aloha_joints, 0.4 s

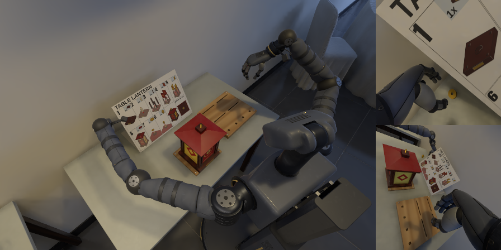R joints 110 60 -71 96 114 -88 -10, 481 -251 1144, 0 0 -100, 57 82 0, 20, tips 15 30 124, 21 64 126, 4 65 125, -12 65 121, -27 67 109. L joints 79 44 -63 44 76 -61 -10, 727 453 892, 0 0 -100, -100 10 0, 51, tips 15 -14 124, 23 -80 126, 6 -80 126, -10 -40 66, -22 -39 60. Torso joints 588. Base. Camera -34 435 1795, 52 -32 -79, -53 -85 0
[1.385, 0.765, -1.092, 0.760, 1.333, -1.073, -0.176, 0.54, 0.015, -0.014, 0.124, 0.023, -0.080, 0.126, 0.006, -0.080, 0.126, -0.010, -0.040, 0.066, -0.022, -0.039, 0.060, 1.924, 1.052, -1.233, 1.680, 1.989, -1.544, -0.173, 0.21, 0.015, 0.030, 0.124, 0.021, 0.064, 0.126, 0.004, 0.065, 0.125, -0.012, 0.065, 0.121, -0.027, 0.067, 0.109, 0.588, 0.000, 0.000, 0.000]

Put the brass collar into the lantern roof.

[1.300, 0.768, -1.092, 0.786, 1.294, -0.989, -0.097, 0.54, 0.015, -0.013, 0.124, 0.023, -0.080, 0.126, 0.006, -0.080, 0.126, -0.010, -0.040, 0.066, -0.021, -0.039, 0.060, 1.924, 1.052, -1.233, 1.681, 1.989, -1.544, -0.173, 0.20, 0.015, 0.030, 0.124, 0.021, 0.064, 0.126, 0.004, 0.065, 0.125, -0.012, 0.065, 0.121, -0.027, 0.067, 0.109, 0.589, 0.000, 0.000, 0.000]
